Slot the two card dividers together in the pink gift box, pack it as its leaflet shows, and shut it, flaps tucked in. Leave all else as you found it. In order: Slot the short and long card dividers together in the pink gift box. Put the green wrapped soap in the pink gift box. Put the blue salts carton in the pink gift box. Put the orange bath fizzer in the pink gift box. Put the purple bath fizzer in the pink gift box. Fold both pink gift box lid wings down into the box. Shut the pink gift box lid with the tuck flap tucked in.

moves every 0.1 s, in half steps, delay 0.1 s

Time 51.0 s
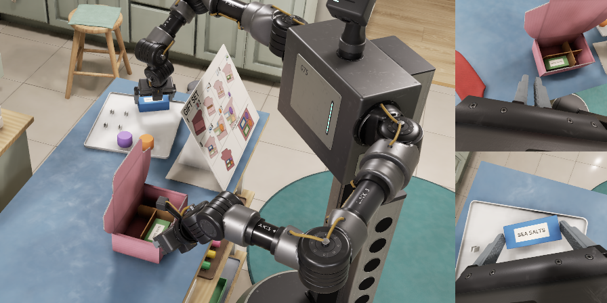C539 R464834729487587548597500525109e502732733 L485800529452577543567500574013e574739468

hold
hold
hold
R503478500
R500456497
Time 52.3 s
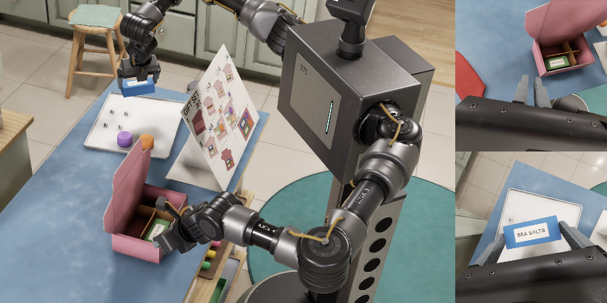C539 R452804708487590542594497534106e496715725 L485801529452577543567500574013e574739468

R493430408495488496500e460434411
R499434408495488496500e465438411
R506436406495488496500e470436405
R512438405495488496500e479430401
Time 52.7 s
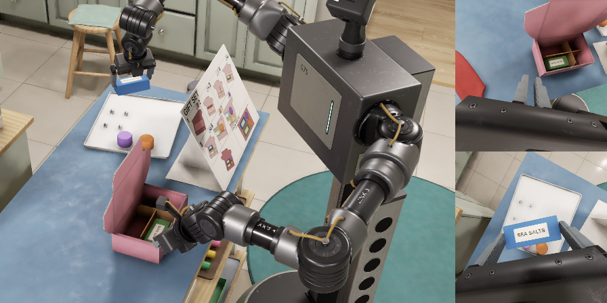C539 R450789689486592538590496542106e491700712 L485801529452577543567500574013e574739468

R517440402496488499500e485426393
R521444400496488499500e488438399
R525448398496488499500e489456404
R528452398496488499500e490464406
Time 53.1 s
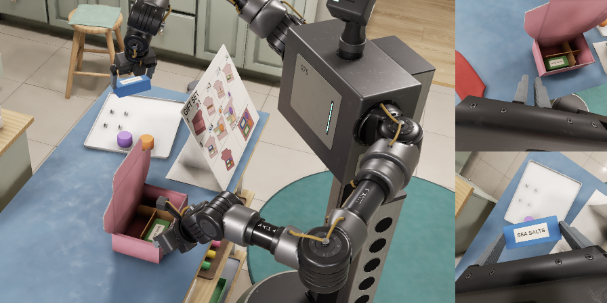C539 R453777668484593534586496550106e491685697 L485800529452577543567500574013e574739468

R531456401496488499500e500456398
R534460398496486499500e504458396
R538464396497486500500e502472398
R540468393497486500500e501482399
